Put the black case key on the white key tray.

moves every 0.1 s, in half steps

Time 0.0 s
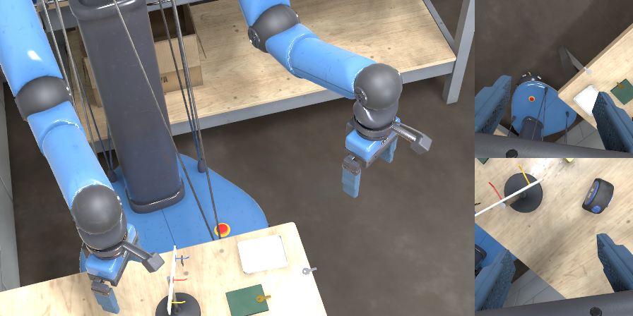C552 R430807420500600500469500405094e395763491 L541797468500600498433499426094e500764533

hold
L496500500
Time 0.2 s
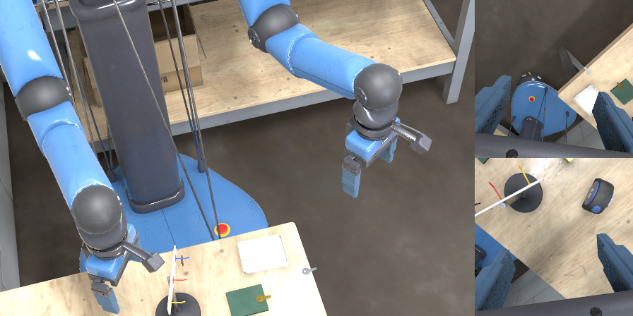C552 R430807420500600500469500405094e395763491 L540797468500600498433499426094e500764533

L486502497499498503500
L472506494498494507500
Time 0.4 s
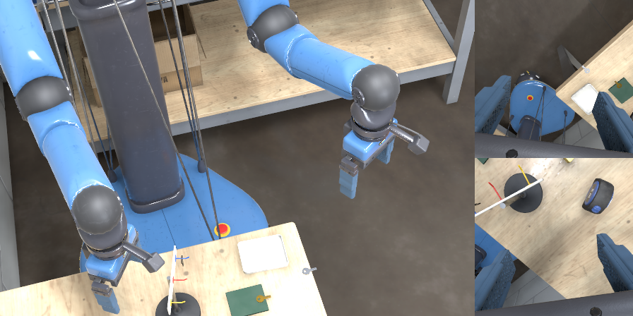C552 R430807420500600500469500405094e395763491 L538797467499600498434497425094e499765533

L458510490497490510500
L437514486496488512500
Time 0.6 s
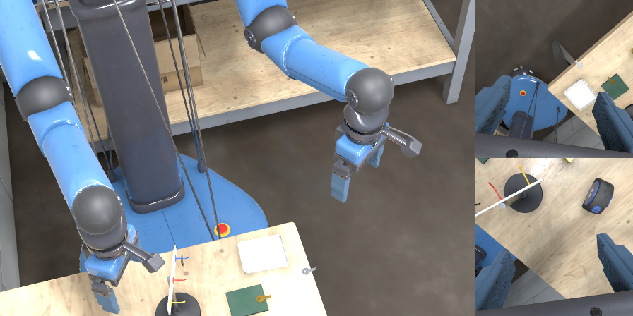C552 R430807420500600500469500405094e395763491 L533799466495600496437494422094e498765533

L419518479496484517485
L409520475494482519500
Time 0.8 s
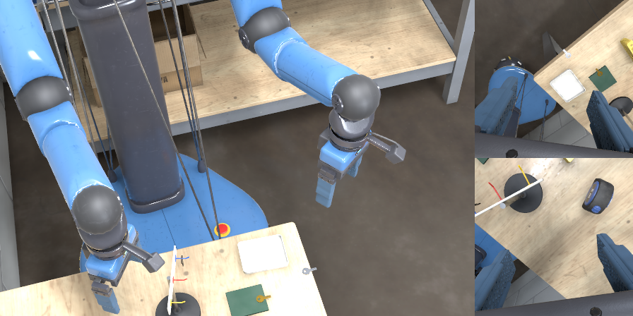C552 R430807420500600500469500405094e395763491 L523801463488599494443488419079e495766534

L403522475493480522486
L398522475492480524500
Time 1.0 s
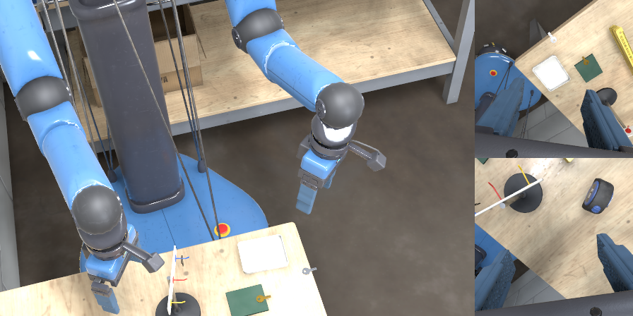C552 R430807420500600500469500405094e395763491 L512804460481598490451482415066e492768535

L398522475492480524486
L399524472493480522500
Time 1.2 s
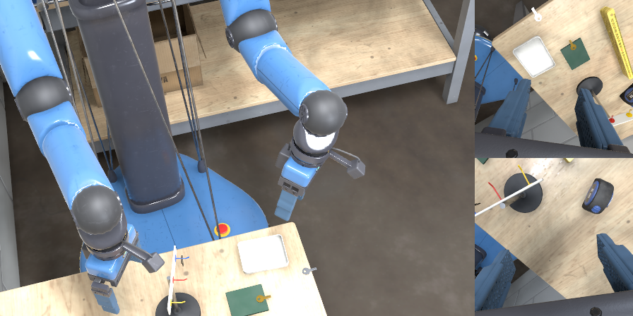C552 R430807420500600500469500405094e395763491 L504806458475596487457477413052e489769537

L399526472493480522487
L399526472494480524500
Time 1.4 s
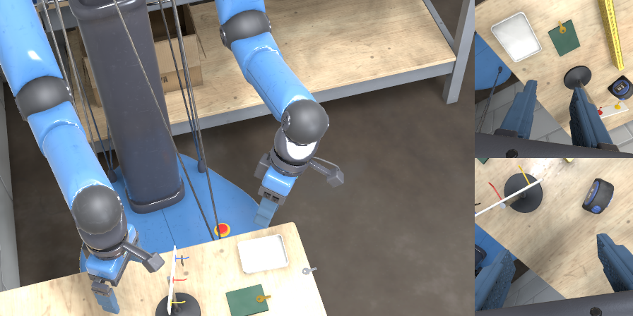C552 R430807420500600500469500405094e395763491 L493808455469593482466472410039e486771539

L401526471492480524493
L406524472491480523500
